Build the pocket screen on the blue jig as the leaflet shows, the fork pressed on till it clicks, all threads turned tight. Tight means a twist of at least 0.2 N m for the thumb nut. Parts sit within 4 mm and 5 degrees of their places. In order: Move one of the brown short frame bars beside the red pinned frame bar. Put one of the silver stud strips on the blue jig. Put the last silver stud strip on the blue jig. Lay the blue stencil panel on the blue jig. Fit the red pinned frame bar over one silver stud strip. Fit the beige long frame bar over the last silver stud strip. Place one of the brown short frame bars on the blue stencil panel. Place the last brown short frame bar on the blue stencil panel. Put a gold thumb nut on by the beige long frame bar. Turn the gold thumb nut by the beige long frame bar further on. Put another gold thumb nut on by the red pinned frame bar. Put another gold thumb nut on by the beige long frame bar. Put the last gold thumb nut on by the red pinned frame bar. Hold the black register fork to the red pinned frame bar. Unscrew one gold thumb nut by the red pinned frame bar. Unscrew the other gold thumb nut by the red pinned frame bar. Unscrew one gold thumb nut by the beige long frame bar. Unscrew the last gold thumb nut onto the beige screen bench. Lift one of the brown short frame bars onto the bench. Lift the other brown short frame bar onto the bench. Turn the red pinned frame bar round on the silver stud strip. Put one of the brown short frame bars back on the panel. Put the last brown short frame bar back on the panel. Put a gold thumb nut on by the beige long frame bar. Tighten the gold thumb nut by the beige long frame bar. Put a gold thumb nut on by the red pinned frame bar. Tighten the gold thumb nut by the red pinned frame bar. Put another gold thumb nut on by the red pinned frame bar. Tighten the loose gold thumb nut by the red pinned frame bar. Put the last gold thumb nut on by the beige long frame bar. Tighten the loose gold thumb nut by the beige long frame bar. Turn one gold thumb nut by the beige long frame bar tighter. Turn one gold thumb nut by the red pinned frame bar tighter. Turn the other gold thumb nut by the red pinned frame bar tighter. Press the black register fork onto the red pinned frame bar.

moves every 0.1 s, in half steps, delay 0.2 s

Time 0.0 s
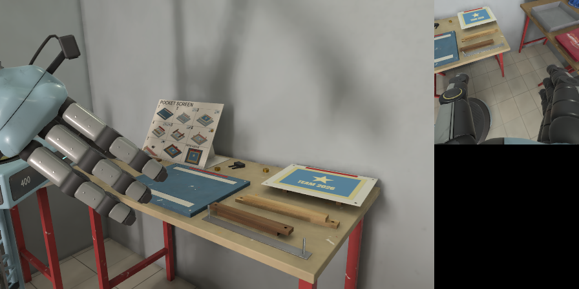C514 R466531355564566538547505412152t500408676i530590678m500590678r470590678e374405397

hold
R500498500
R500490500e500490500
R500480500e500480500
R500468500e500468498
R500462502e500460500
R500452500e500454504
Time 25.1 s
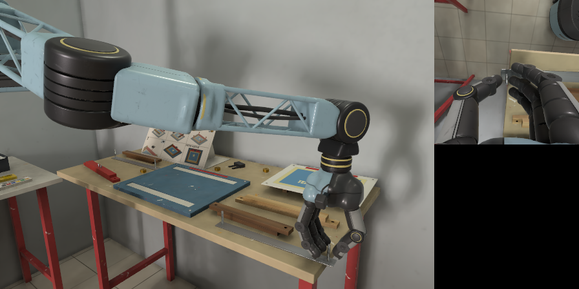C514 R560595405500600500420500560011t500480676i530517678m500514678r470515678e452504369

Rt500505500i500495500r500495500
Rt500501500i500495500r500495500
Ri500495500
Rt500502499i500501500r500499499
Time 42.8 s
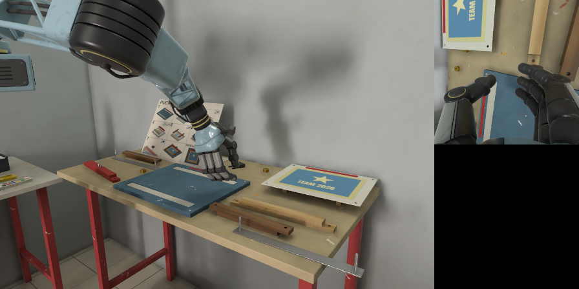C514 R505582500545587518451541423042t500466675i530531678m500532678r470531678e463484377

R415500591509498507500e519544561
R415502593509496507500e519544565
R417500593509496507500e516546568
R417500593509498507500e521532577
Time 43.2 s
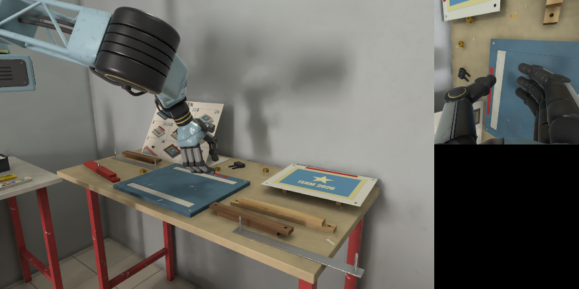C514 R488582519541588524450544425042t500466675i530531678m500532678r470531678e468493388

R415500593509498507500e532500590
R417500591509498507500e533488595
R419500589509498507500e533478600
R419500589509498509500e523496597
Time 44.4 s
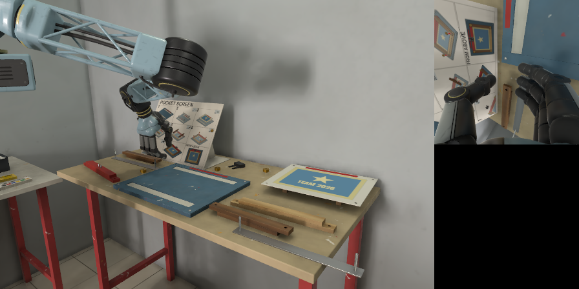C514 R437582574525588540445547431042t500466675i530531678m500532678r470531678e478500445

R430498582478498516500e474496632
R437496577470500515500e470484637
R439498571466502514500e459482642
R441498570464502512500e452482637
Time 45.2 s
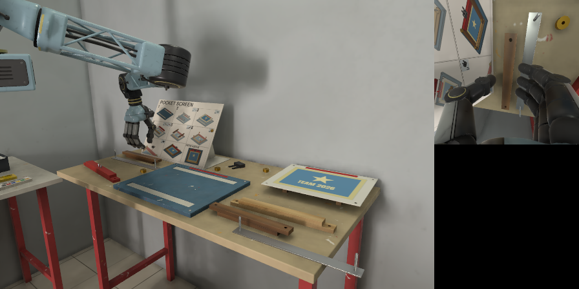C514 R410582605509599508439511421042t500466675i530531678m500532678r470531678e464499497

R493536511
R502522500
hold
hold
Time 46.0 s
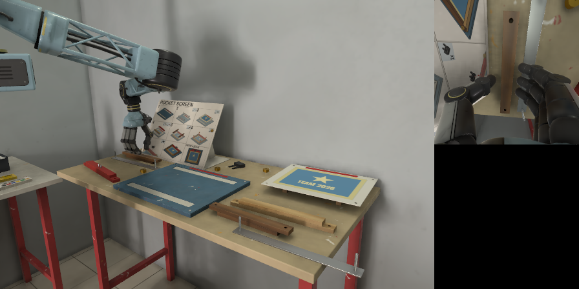C514 R405591610507600501439505421042t500466675i530531678m500532678r470531678e456502509

R500532500
R498542498e490524503
R498534500e492522499
R498520500e494514501
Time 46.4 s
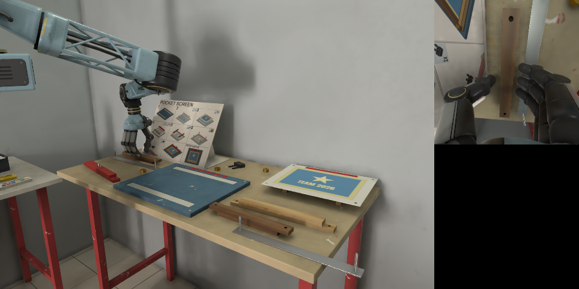C514 R405595610507600501439505421042t500466675i530531678m500532678r470531678e455504509

Re498506500
hold
hold
hold
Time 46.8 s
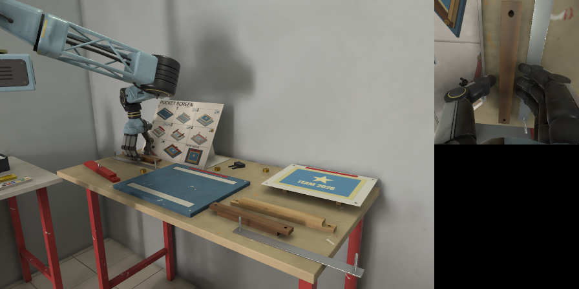C514 R405599610507600501439505421042t500466675i530531678m500532678r470531678e454507509

Rt500503500i500496500m500497500r500497500
Rt500506500i500493500m500494500r500494500
Rt500509500i500490500m500490500r500490500
Rt500511500i500489500m500489500r500489500
Rt500511500i500495500m500490500r500490500
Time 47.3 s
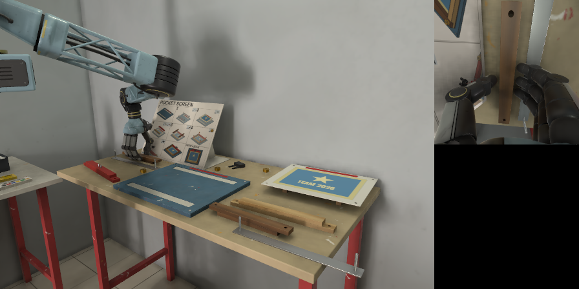C514 R405599610507600501439505421036t500469675i530527678m500528678r470528678e454507509

Rt500499500i500499500m500501500r500500499
Rt500511496i500494498m500496498r500495498
Rt500522490i500488495m500489495r500489495
Rt500530486i500483493m500484494r500484494
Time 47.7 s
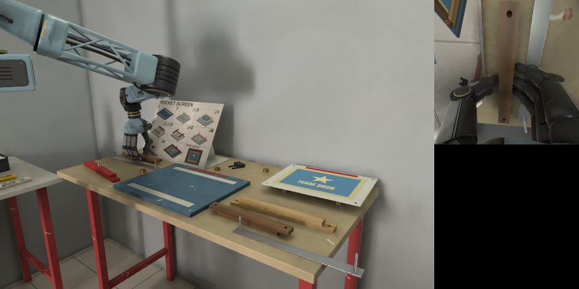C514 R405599610507600501439505421027t500473676i530523679m500523678r470523678e454507509

hold
Ri500483494m500484495r500484495
hold
hold
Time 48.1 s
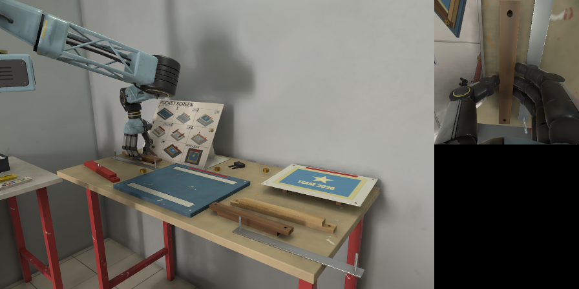C514 R405599610507600501439505421024t500475675i530522678m500522678r470523678e454507509

R500482500
R498460498
R489432489
R473420475500502500500
R449430456e513480491
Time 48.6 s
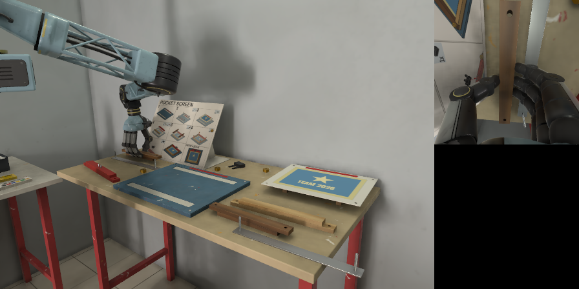C514 R405594609507600501439505421024t500475675i530522678m500522678r470523678e455505509

R427454437498504500500e507498489
R412480423498506500500e501512492
R409492421498508500500e496516496
R407500419498508500500e492526497
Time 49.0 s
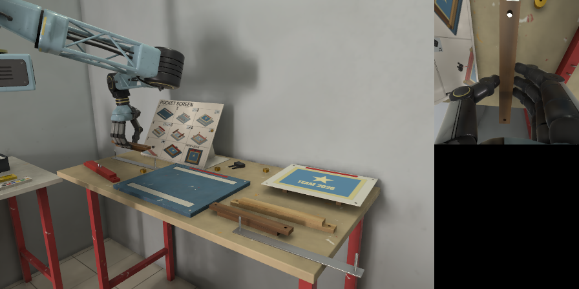C514 R394582600507600501437506423024t500475675i530522678m500522678r470523678e458501507

R407500419498508500500
R405502418498508502500
R407500421498508502500e481528510
R407502421498508500500e478528516
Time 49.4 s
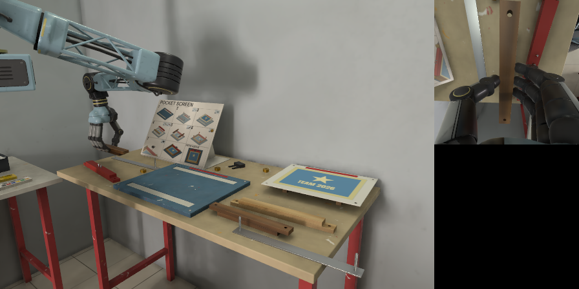C514 R373581581508600501432506427024t500475675i530522678m500522678r470523678e456505506

R411506421500508500500e480494532
R423520433500506500500e482488534
R442536447498504502500m500483494r500483494
R464554468e482518512
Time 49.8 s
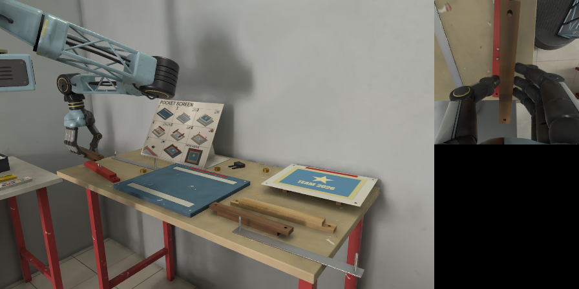C514 R355583566508600501428507431024t500475675i530522678m500522678r470523678e452507511

R482556484498502502500e490492517
R495552495500502500500e494486515
R500540498
R500522498
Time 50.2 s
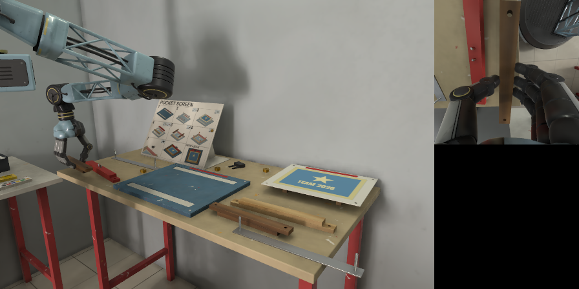C514 R350593561508600500427505432024t500475675i530522678m500522678r470523678e450508514

hold
R500500500
R500500500
hold
R498500500
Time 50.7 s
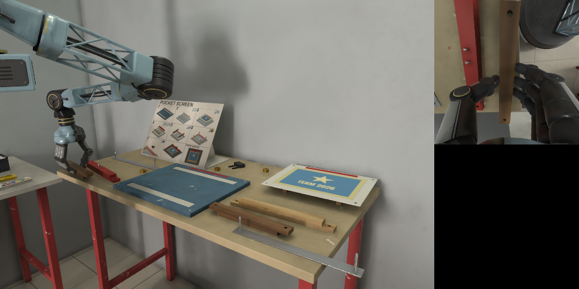C514 R350597561507600500427505432024t500475675i530522678m500522678r470523678e449508514

R498504500
R500508500
R500508500
R500506500
R500506500
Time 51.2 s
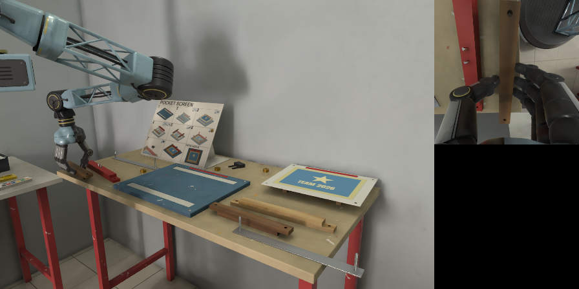C514 R350598561507600500427505432024t500475675i530522678m500522678r470523678e449509514

R500506500t500527489
R500500500
hold
hold
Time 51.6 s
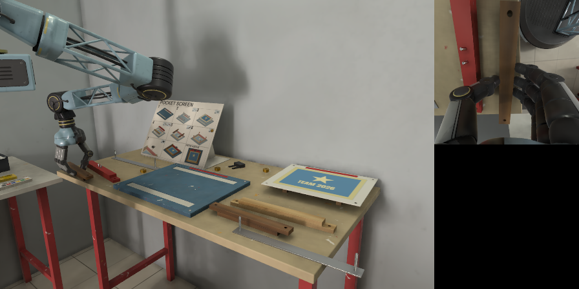C514 R350599561507600500427505432024t500475675i530522678m500522678r470522678e449509514

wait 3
Rt500526489m500484494r500484494
Rt500513496i500492498m500492498r500492498
Rt500499500i500500501m500500501r500500501
Ri500501500m500501500r500501500
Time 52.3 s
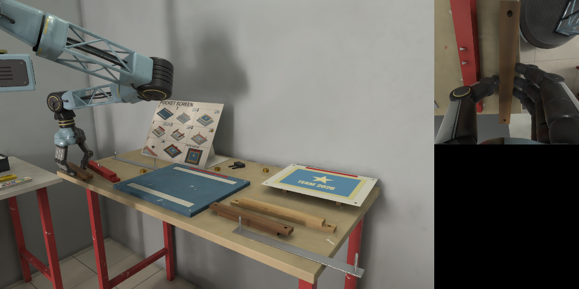C514 R350599561507600500427505432024t500475675i530522678m500522678r470522678e449509514

hold
Rt500500499i500501499m500501499r500501499
Rt500499500i500502500m500502500r500502500
Rt500495500i500506500m500506500r500506500
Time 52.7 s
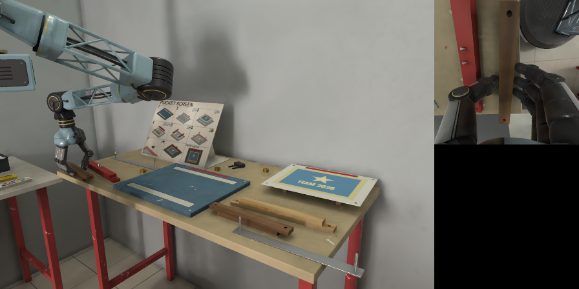C514 R350599561507600500427505432028t500473675i530524679m500524678r470524678e449509514

Rt500492500i500508500m500507500r500507500
hold
Rt500497501
Ri500501500
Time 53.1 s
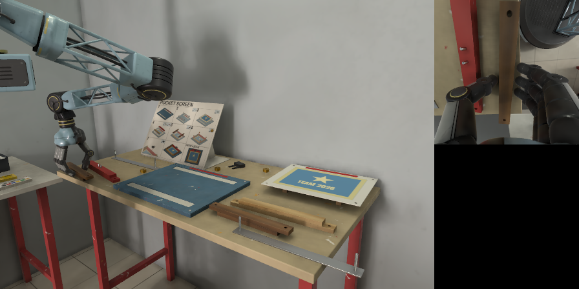C514 R350599561507600500427505432039t500468675i530530679m500529678r470530678e449509514

hold
Rt500501500
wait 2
R502486500
R502474500
R500468500
R498472498
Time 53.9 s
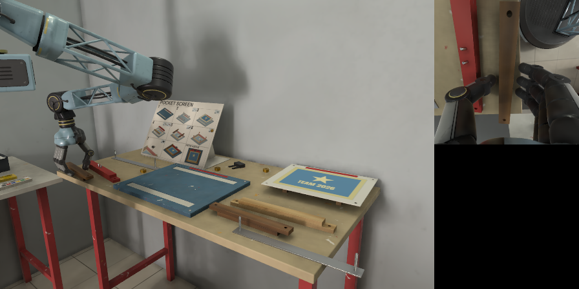C514 R350598561507600500427505432042t500466676i530532678m500531678r470532678e449509515

R500482500
hold
hold
hold
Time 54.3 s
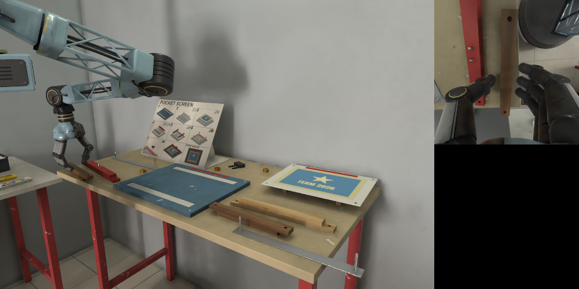C514 R350593561507600500427505432042t500466676i530532678m500531678r470532678e450506515

Rm500501500r500501500
Rt500491503i500513503m500509502r500513503
Rt500472506i500539504m500528505r500540504
Rt500453503i500571492m500544503r500574490
Rt500450498i500575479m500544499r500569483
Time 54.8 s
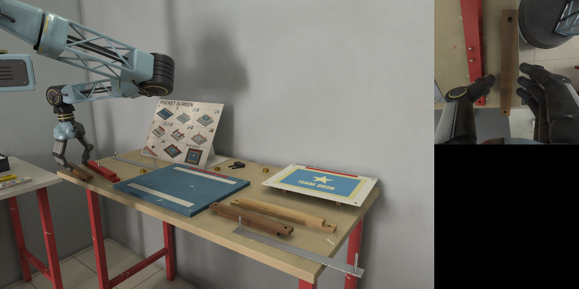C514 R350593561507600500427505432050t500463677i530538680m500536679r470538680e450506515

Rt500463495i500555475m500535495r500554476
Rt500481495r500524486
Rt500491496i500512491m500509497r500514489
Rt500496498r500506495
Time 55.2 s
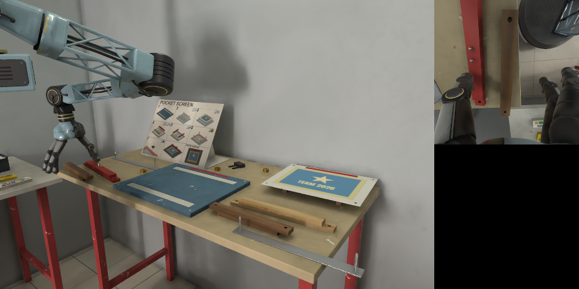C514 R350593561507600500427505432150t500412678i530617663m500586680r470616664e450506515

R500496500t500499499m500499500
R500484500t500504499m500495500
R504472502t500508500m500492500
R515462510502498500500t500510500m500490500
